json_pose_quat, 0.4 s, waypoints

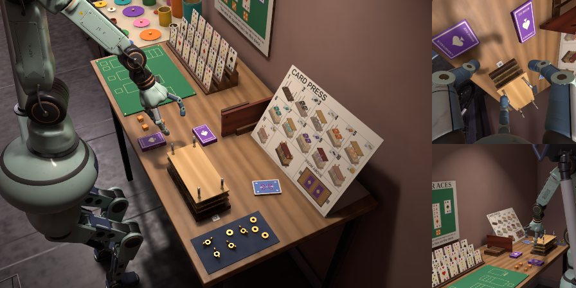R 299 -143 143, 28 -27 -92, 50 -78 37, 94, tips 0 -55 147, 47 28 147, -47 27 147. Base. Camera -28 -1146 1079, 32 63 -71, 89 -45 0
{"arm": {"position": [0.299, -0.143, 0.143], "rotation": [0.170, 0.939, 0.282, 0.095], "gripper": 0.094, "thumb": [0.000, -0.055, 0.147], "index": [0.047, 0.028, 0.147], "middle": [-0.047, 0.027, 0.147]}, "base": [0.000, 0.000, 0.000]}

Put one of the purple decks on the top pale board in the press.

{"arm": {"position": [0.269, -0.102, 0.107], "rotation": [0.056, 0.992, 0.108, 0.033], "index": [0.048, 0.028, 0.147], "middle": [-0.048, 0.027, 0.147]}}
